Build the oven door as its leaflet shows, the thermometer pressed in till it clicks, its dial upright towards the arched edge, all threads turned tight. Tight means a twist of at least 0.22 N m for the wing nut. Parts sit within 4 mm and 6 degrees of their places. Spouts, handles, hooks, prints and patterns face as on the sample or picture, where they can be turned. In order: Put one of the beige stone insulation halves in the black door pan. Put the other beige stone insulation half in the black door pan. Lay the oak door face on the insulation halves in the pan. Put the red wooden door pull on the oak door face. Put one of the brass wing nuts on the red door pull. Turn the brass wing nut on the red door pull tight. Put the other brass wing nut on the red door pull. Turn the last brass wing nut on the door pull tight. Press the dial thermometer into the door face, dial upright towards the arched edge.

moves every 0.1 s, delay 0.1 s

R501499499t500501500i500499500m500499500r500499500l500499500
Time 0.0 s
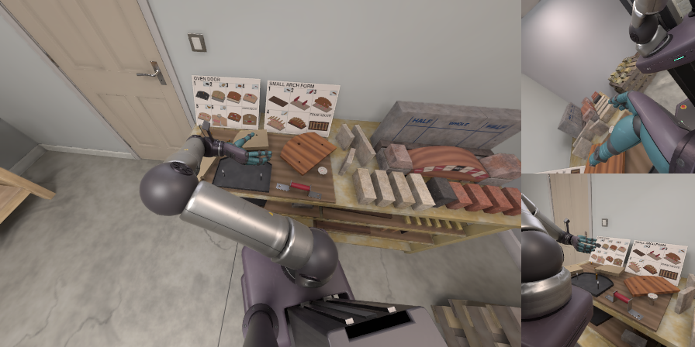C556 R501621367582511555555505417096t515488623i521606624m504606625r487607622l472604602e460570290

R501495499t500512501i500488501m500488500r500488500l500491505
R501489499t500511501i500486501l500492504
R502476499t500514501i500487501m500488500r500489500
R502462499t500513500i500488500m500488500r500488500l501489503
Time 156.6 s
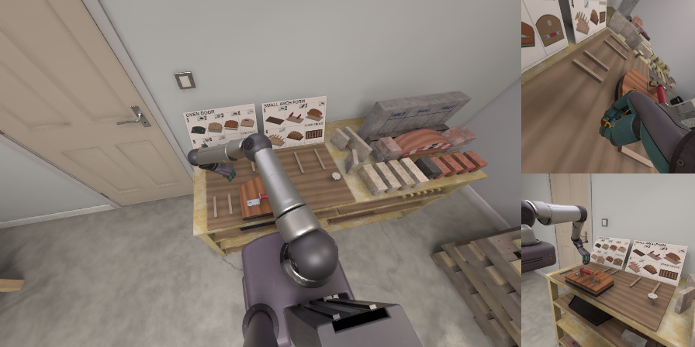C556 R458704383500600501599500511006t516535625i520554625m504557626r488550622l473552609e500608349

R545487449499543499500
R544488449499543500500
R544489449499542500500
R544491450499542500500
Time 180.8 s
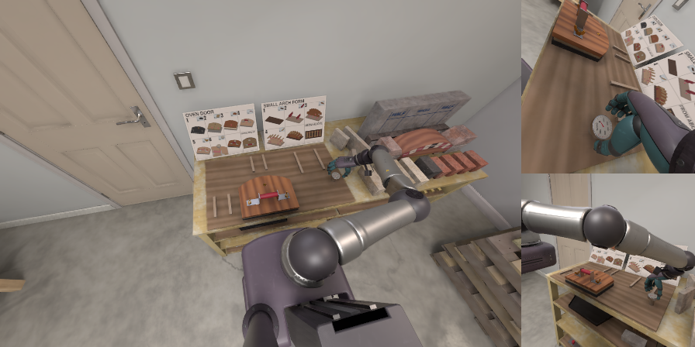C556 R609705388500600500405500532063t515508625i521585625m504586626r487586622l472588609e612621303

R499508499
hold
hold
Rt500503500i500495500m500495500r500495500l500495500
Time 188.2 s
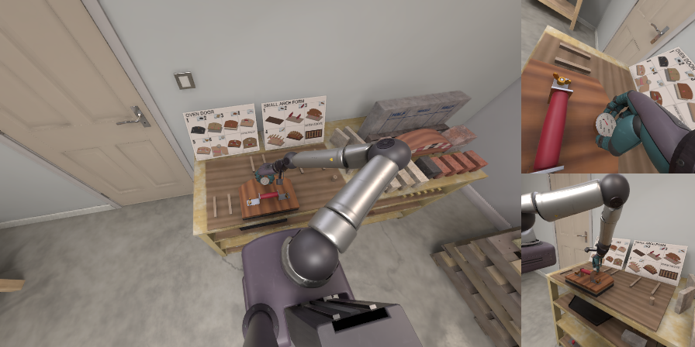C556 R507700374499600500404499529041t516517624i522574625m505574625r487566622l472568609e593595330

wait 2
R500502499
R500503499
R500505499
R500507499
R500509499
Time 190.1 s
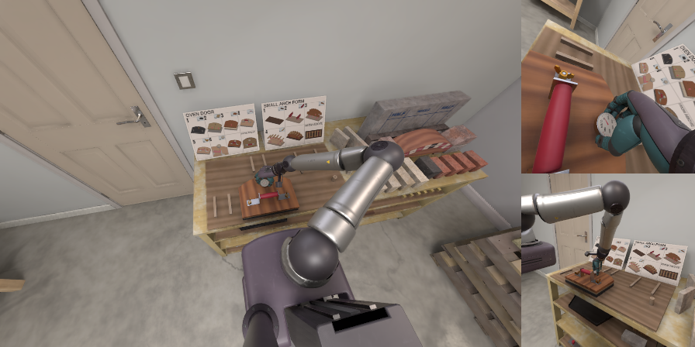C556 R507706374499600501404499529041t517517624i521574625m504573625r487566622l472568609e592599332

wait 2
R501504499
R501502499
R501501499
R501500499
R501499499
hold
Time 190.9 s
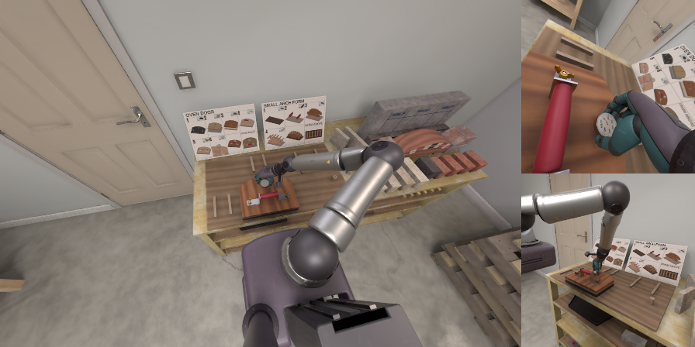C556 R507706374499600501404499529041t517517624i521574625m504573625r487566622l472568609e592599332

hold
R501498499
hold
R500497499
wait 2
R500498499500498499500
R500499499500496499500t502531491i499481495m501488496
Rt500511498i500493499m500496499
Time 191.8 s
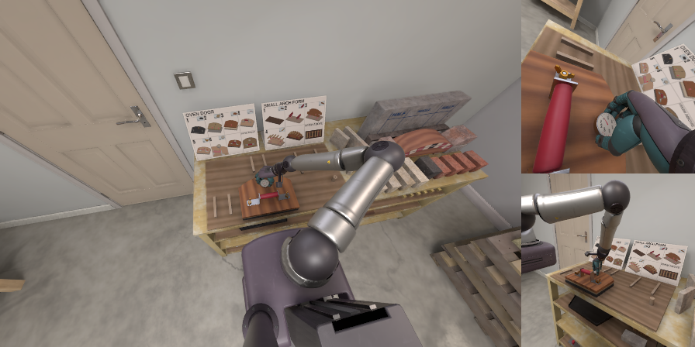C556 R507706374499600501404499528041t517518624i521574625m504574626r487566622l472568609e592599331

R501498499t500499500i500501500m500501500r500501500l500501500
R501497499500499500500t500497500i500503500m500503500r500504500l500504500
Rt500495500i500505500m500505500r500506500l500506500
R500497499t499490500i500511500m500511500r500515500l500517500
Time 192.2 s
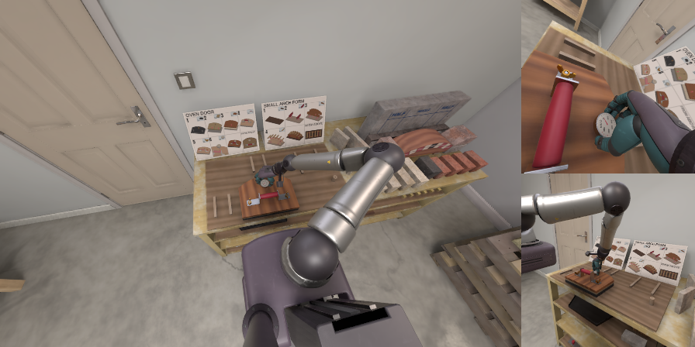C556 R507706374500600501403499526047t517515624i521577626m503576626r487568622l472570609e593600331

Rt499494500i500509500m500507500r500514500
R499496499t499498500i500502500
R500493499r500504500
R500486499t499502500m501499499
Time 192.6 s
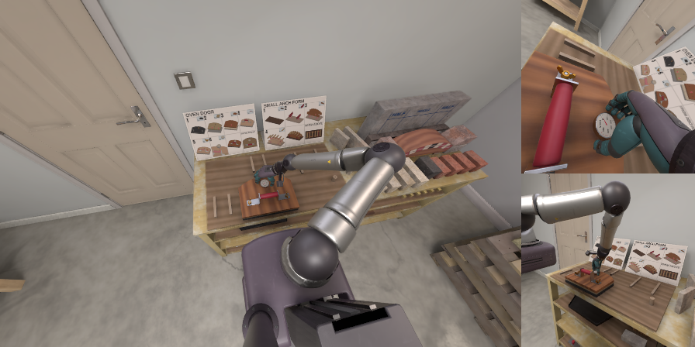C556 R507705374499600500403499525061t516509624i521585626m503584626r487583622l472586609e593600331

R500479499
R500469497
R501461494
R502456489e508472481
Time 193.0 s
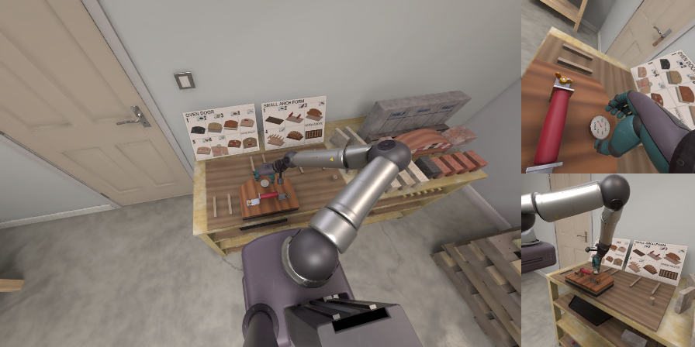C556 R507698374499600501403499526058t515510624i521583626m504583625r487583622l472586609e594596329

R503457485
R504463483
R504471483
R503481486
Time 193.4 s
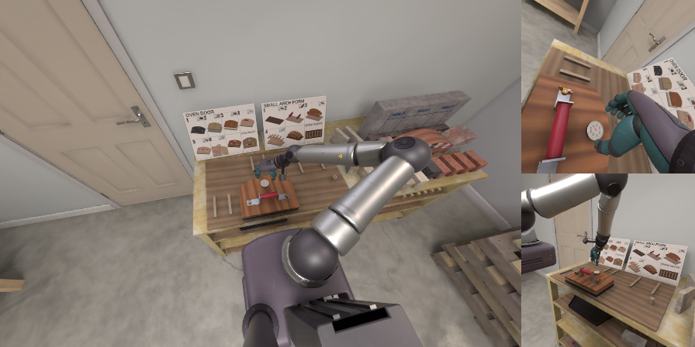C556 R508685370500600501403499525058t515510624i521583626m504583625r487583622l472586609e596587323

R502488490
hold
hold
R500499498
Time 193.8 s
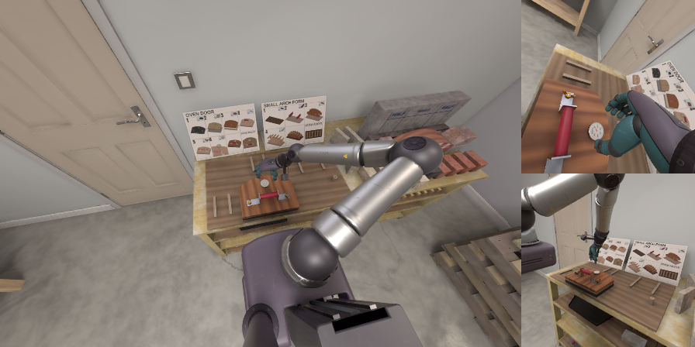C556 R509681367500600501403499526058t515510624i521583626m504583625r487583622l472586609e597583320

hold
hold
hold
hold
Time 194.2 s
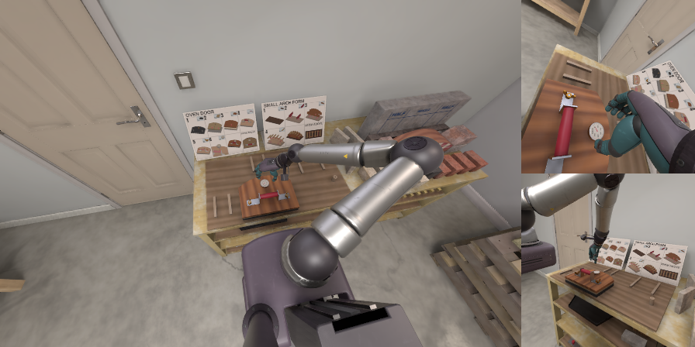C556 R509681367499600500403499525058t515510624i521583626m504583625r487583622l472586609e597583319

hold
hold
hold
hold
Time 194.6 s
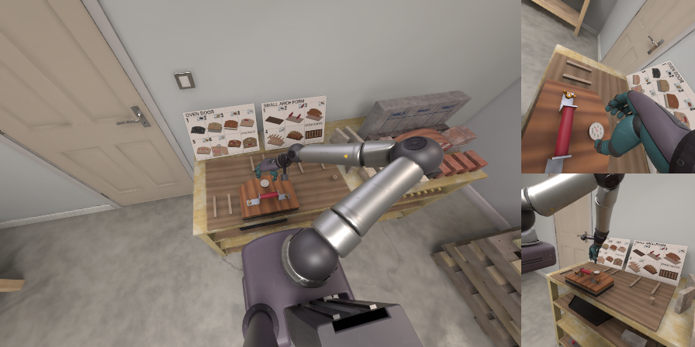C556 R509681367500600500403499525058t515510624i521583626m504583625r487583622l472586609e597583319

done
